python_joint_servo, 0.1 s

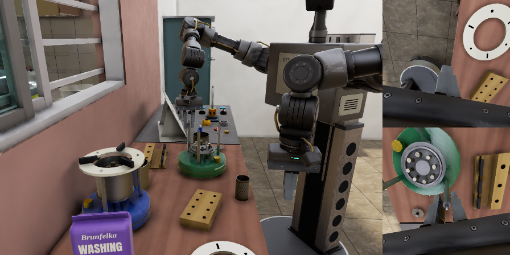R joints 116 29 -126 114 -61 12 -82, 487 -233 179, 0 0 -100, 96 -29 0, 19. L joints 113 48 -120 106 -73 11 20, 499 371 182, -1 0 -100, 81 -59 0, 0. Torso joints 660. Base. Camera 956 796 542, -40 -86 -31, -91 42 0
right.servo_j([2.021, 0.506, -2.195, 1.989, -1.059, 0.205, -1.435])
right.gripper.move(0.019)
left.servo_j([1.964, 0.839, -2.097, 1.857, -1.283, 0.192, 0.344])
left.gripper.move(0.000)
torso.move(0.660)
base.move(0.000, 0.000, 0.000)

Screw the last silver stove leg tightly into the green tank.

right.servo_j([2.013, 0.510, -2.185, 1.986, -1.069, 0.203, -1.976])
left.servo_j([1.962, 0.838, -2.097, 1.856, -1.281, 0.190, 0.345])
torso.move(0.661)
